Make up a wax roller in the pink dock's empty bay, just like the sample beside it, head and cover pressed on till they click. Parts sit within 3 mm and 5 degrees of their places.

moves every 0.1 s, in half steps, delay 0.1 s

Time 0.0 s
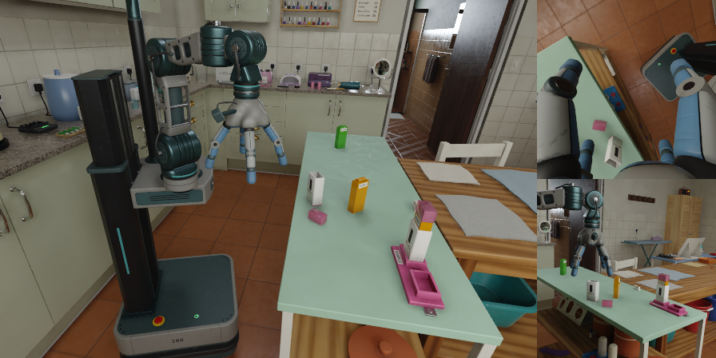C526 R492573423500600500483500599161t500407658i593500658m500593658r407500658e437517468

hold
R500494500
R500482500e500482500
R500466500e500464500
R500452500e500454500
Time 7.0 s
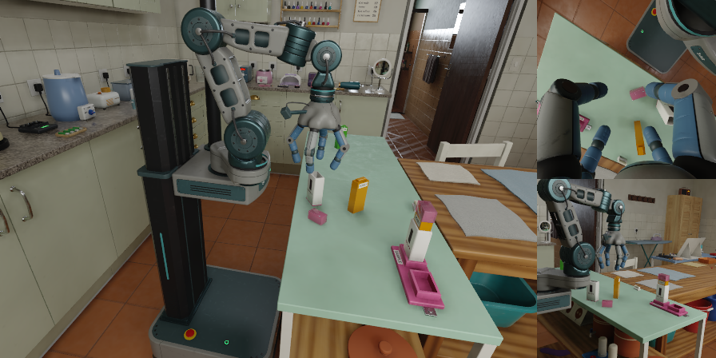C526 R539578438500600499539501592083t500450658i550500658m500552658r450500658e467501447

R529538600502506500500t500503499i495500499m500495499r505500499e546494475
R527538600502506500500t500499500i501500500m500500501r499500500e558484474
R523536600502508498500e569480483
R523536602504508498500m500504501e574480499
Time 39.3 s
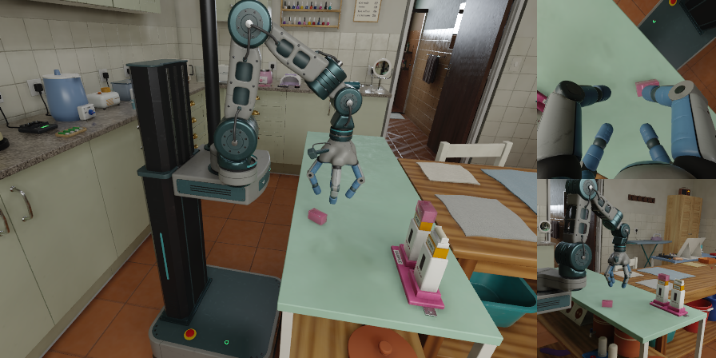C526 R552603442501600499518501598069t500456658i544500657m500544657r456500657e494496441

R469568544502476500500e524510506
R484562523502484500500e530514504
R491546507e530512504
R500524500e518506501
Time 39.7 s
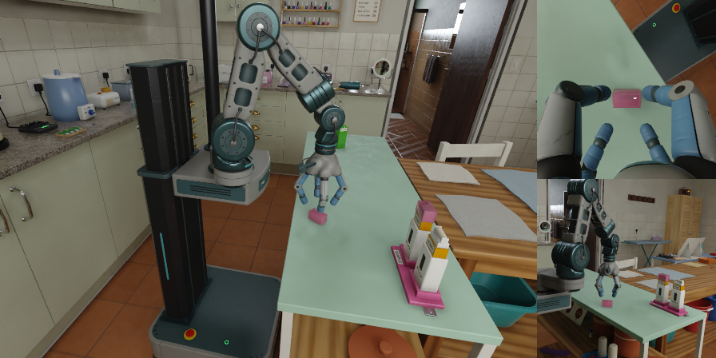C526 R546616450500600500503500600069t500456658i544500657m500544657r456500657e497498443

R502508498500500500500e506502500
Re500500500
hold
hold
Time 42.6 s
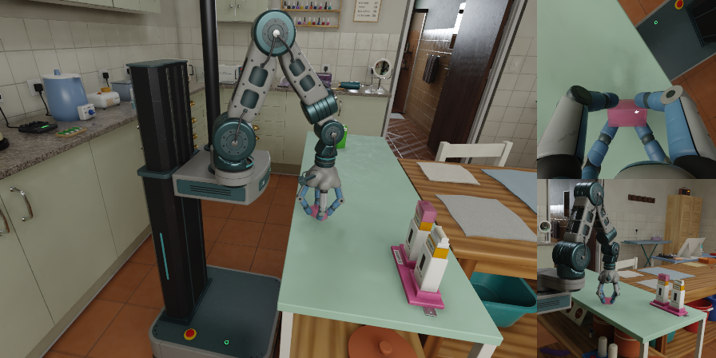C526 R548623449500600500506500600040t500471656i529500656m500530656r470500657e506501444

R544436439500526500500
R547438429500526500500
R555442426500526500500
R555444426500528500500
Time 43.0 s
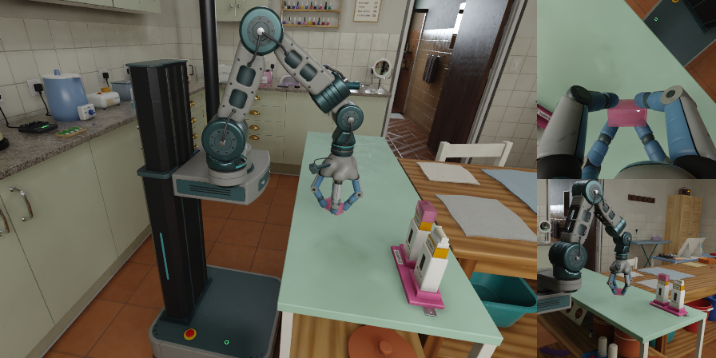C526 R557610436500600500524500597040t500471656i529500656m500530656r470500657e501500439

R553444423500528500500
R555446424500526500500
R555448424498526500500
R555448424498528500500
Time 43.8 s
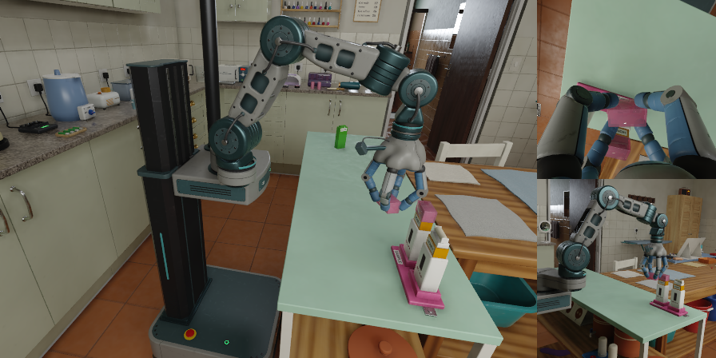C526 R580587403500600501560500580040t500471656i529500656m500530656r470500657e514504429

R560458420498526500500
R560466420498528500500
R555484426500526500500
R549506435500524498500
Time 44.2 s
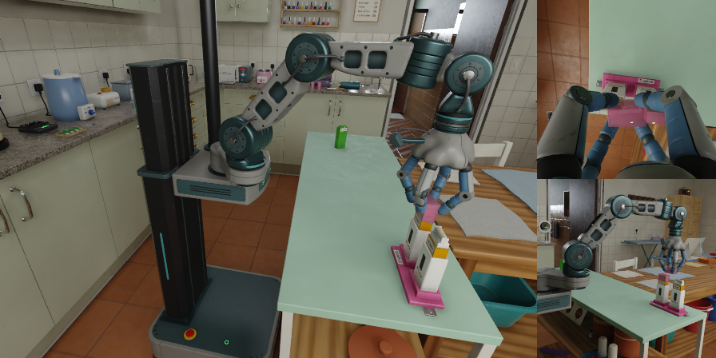C526 R593579385500600500575500566040t500471656i529500656m500530656r470500657e528512422

R531526460498516498500
R513534485498510500500
R504524500
hold
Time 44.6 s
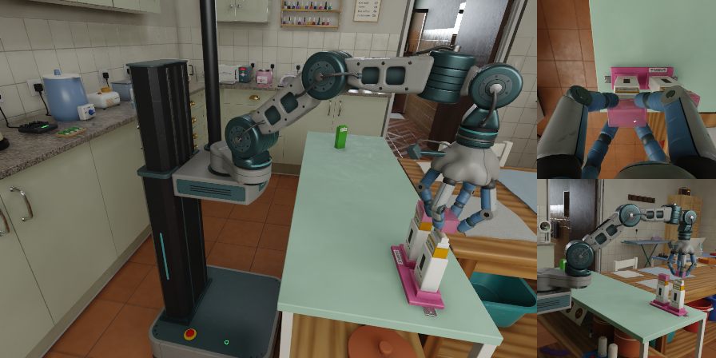C526 R598584378499600500582500558040t500471656i529500656m500530656r470500657e537520417

hold
hold
R502512500e494508496
R502524500e496508496
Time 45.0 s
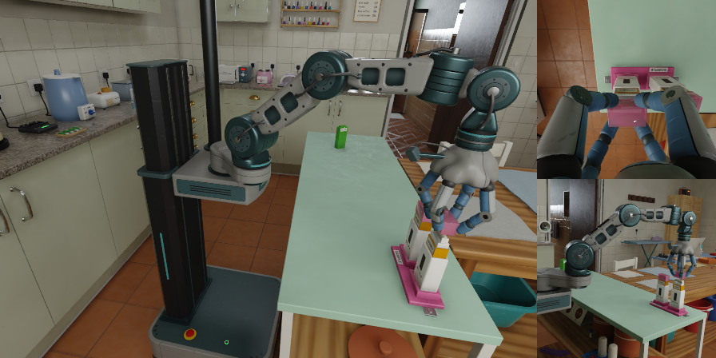C526 R598584378500600500582500558040t500471656i529500656m500530656r470500657e537520417

R500528498500502498500e496502496
R500526502e496502496
R500524500t500522490i467499482m499467482r535499481
R498522500i467499482m499467482r535499481
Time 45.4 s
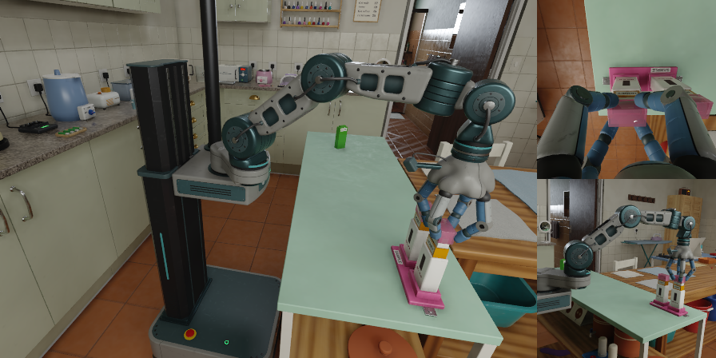C526 R598590378500600500582500557040t500471656i529500656m500530656r470500657e537521416

R500520500i467499482m499467482r535499481
R500518500i467499482m499467482r535499481
R500522500i467499482m499467482r535499481
R500528500i467499482m499467482r535499481
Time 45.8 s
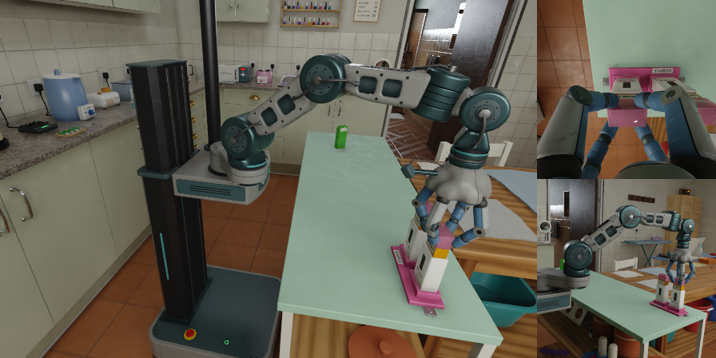C526 R598593378501600500582499557040t500471656i529500656m500530656r470500657e536521416

R500528500
R500524500
R500516500
R500506500
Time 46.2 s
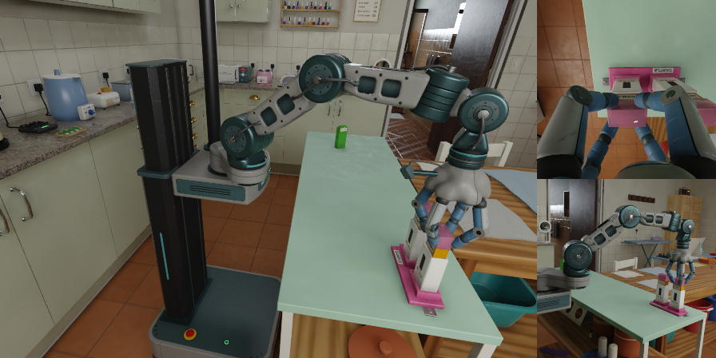C526 R598593378501600499582499557040t500471656i529500656m500530656r470500656e536521416

R500496500
R500488500
R500486500
hold
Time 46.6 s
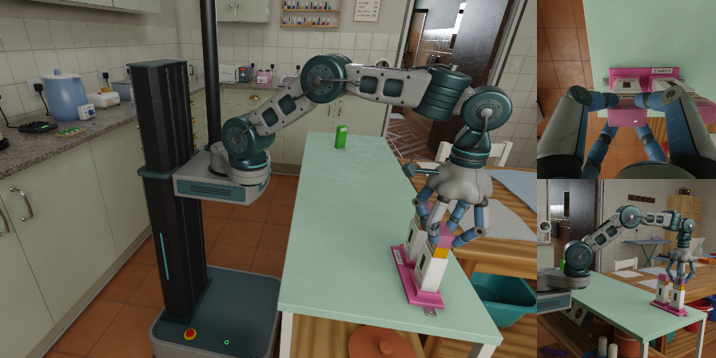C526 R598592378500600500582500557040t500471656i529500656m500530656r470500657e536521416

hold
hold
R500504500
R500510500t500517492i474500487m500474487r527500487
R500510500t500506498i491500497m500491497r510500497
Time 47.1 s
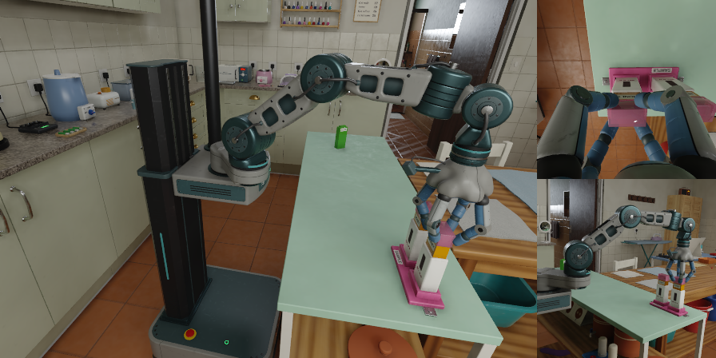C526 R598592378500600500582500557040t500471656i529500656m500530656r470500657e537521416

Rt500499500i501500500m500501500r499500500
Rt500497500i503500500m500503500r497500500
R500502500t500495500i505500500m500505500r495500500
Rt500485500i515500500m500515500r486500500
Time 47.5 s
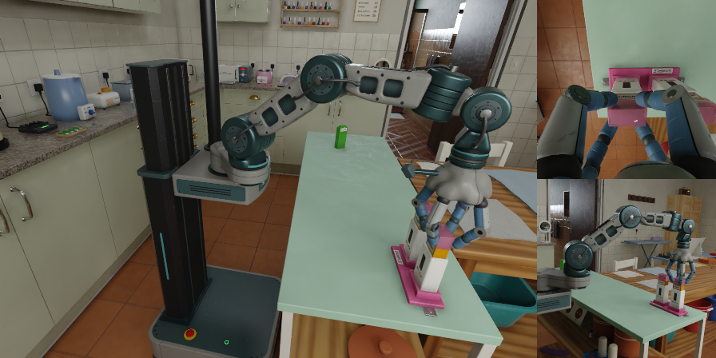C526 R598593378500600500582500557045t500469656i532500657m500533657r467500657e537521416

Rt500483501i517500501m500517501r484500500
Rt500489500i512500500m500510500r489500500
Rt500497500i504500500m500503500r497500500
R500492500t500501500m500499500
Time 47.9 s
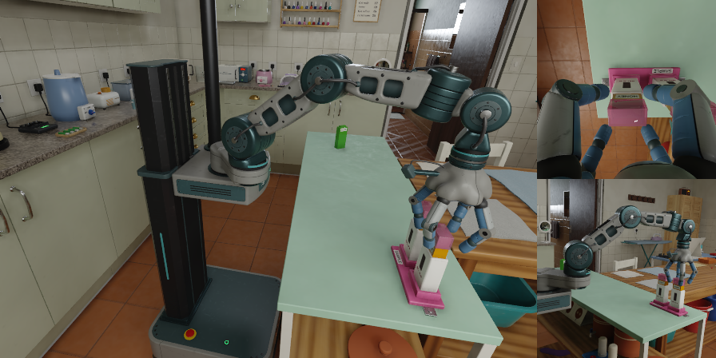C526 R598593378500600500582500557075t500453657i547500657m500547657r453500657e537521416

R500478500i499500500
R498456502
R496436504
R485428513
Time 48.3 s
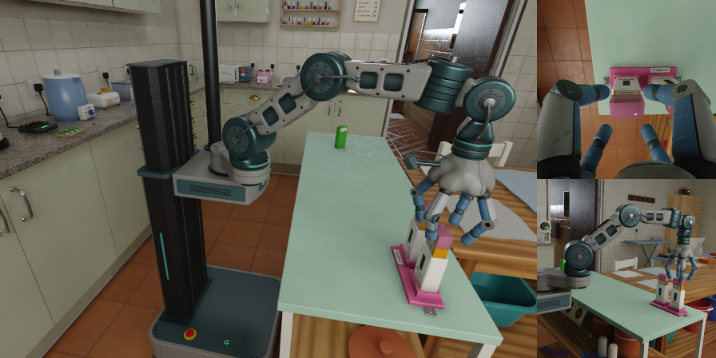C526 R598586378501600500582500557073t500454657i546500657m500546657r454500657e536520416

R468438528
R460456531
R464476530
R479492521
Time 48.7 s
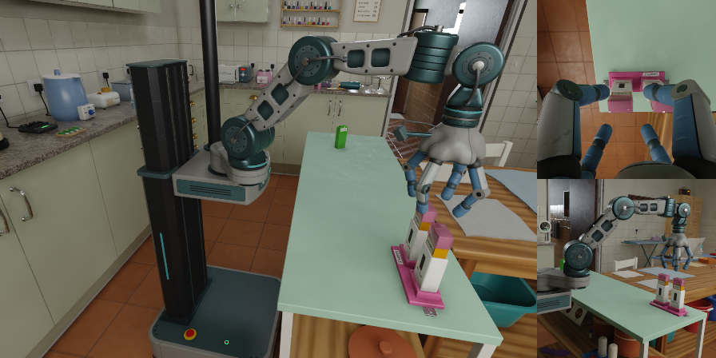C526 R591575384501600500582499557073t500454657i546500657m500546657r454500657e530513420

R491498509
hold
hold
hold
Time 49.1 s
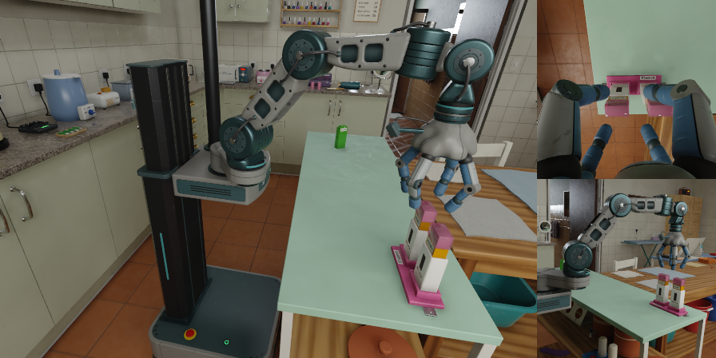C526 R589574385501600500582500557073t500454657i546500657m500546657r454500657e527510422

hold
hold
hold
hold
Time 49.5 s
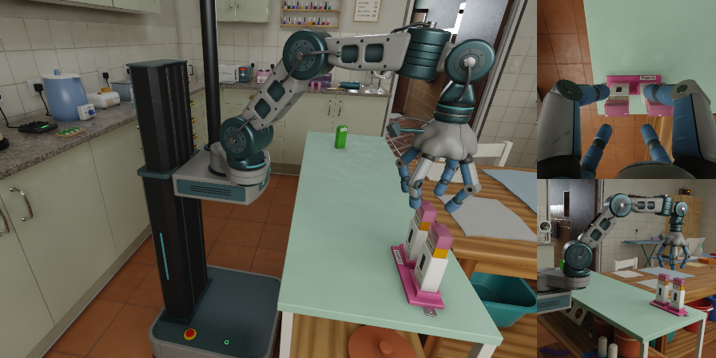C526 R589574385500600500582500557073t500454657i546500657m500546657r454500657e527511422

hold
hold
hold
hold
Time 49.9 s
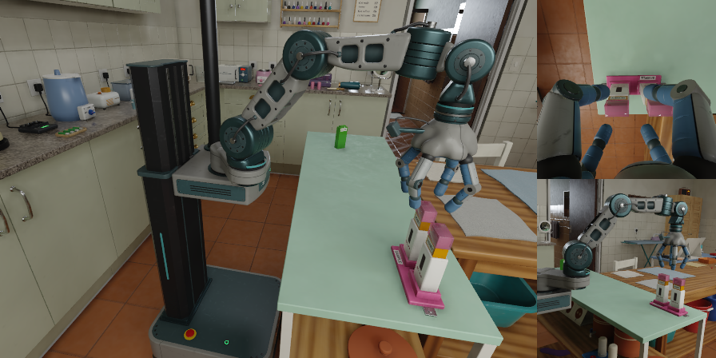C526 R589574385500600500582500557073t500454657i546500657m500546657r454500657e527511422

done
